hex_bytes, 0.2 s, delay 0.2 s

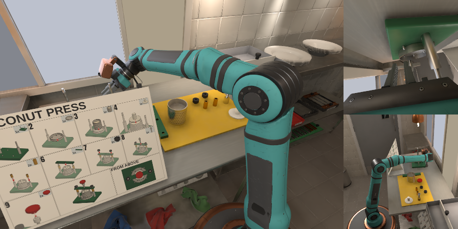R -295 447 676, -73 58 -37, 46 1 -89, 17. Base. Camera 533, 1 64 77, 100 -1 0

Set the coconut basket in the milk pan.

8F286B60B9818CA952D7B800800800
